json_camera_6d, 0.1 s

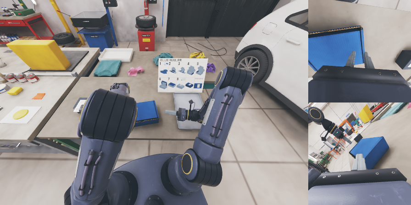R 88 64 696, -96 -11 26, 28 -25 93, 0. L -191 53 693, -13 51 85, -99 -9 -10, 26. Base. Camera 1588, 0 -63 -78
{"right": {"position": [0.088, 0.064, 0.696], "rotation": [0.041, -0.962, -0.269, 0.276, -0.248, 0.929], "gripper": 0.000}, "left": {"position": [-0.191, 0.053, 0.693], "rotation": [-0.027, 0.853, -0.520, -0.991, -0.091, -0.098], "gripper": 0.026}, "base": [0.000, 0.000, 0.000]}

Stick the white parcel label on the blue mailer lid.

{"right": {"position": [0.086, 0.053, 0.691], "rotation": [0.125, -0.986, -0.109, 0.430, -0.045, 0.902], "gripper": 0.000}, "left": {"position": [-0.256, 0.055, 0.685], "rotation": [-0.206, 0.882, -0.424, -0.950, -0.283, -0.129], "gripper": 0.026}, "base": [0.000, 0.000, 0.000]}
